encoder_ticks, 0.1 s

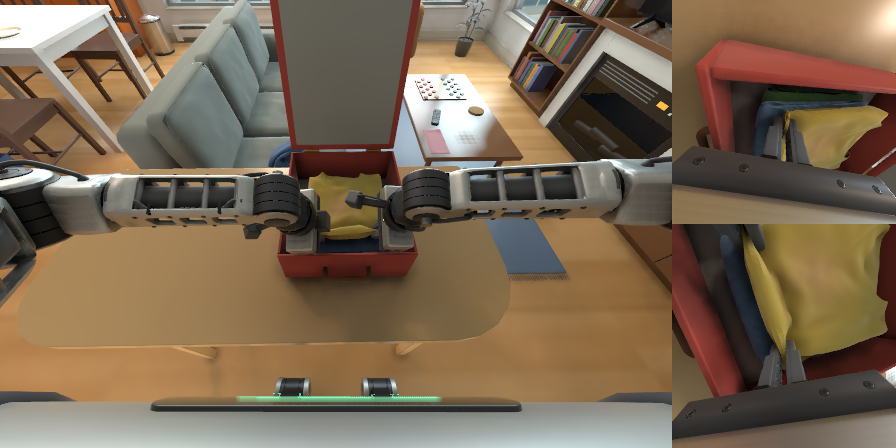R joints 73 40 -100 117 -131 66 -4, 411 -90 69, 34 16 -93, 94 0 34, 7. L joints 66 32 -93 115 45 -71 -3, 402 38 68, 33 -21 -92, 94 0 34, 7. Torso joints 431. Base. Head 0 54. Camera 113 0 514, 58 0 -81, 0 -100 0
2880,2500,905,3385,553,2802,1999,7,2796,2415,991,3357,2566,1238,2012,7,431,0,0,2048,2049,2667

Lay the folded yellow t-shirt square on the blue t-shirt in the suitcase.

2879,2499,905,3383,558,2803,1998,5,2797,2413,990,3355,2571,1237,2010,5,431,0,0,2048,2049,2667
